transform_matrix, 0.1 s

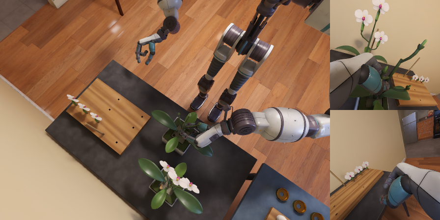R 343 -427 133, 74 27 -62, 34 -94 0, 12, tips 21 35 153, 23 81 155, 9 54 93. L 568 6 260, 9 -82 -57, -99 -13 5, 0, tips 22 -45 153, 24 -71 155, 9 -56 78. Base. Camera 786 56 1147, -26 -19 -95, -59 81 0
right matrix: 0.582 0.344 0.737 0.343 0.217 -0.939 0.267 -0.427 0.784 0.004 -0.621 0.133; gripper: 0.012; thumb: 0.021 0.035 0.153; index: 0.023 0.081 0.155; middle: 0.009 0.054 0.093
left matrix: 0.114 -0.990 0.085 0.568 -0.562 -0.135 -0.816 0.006 0.819 0.045 -0.572 0.260; gripper: 0.000; thumb: 0.022 -0.045 0.153; index: 0.024 -0.071 0.155; middle: 0.009 -0.056 0.078
base: 0.000 0.000 0.000

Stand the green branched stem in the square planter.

right matrix: 0.578 0.360 0.732 0.354 0.227 -0.933 0.280 -0.427 0.784 0.004 -0.621 0.137; middle: 0.009 0.054 0.092
left matrix: 0.116 -0.990 0.084 0.568 -0.562 -0.135 -0.816 0.006 0.819 0.047 -0.572 0.259; thumb: 0.023 -0.052 0.151; index: 0.025 -0.064 0.153; middle: 0.009 -0.056 0.079
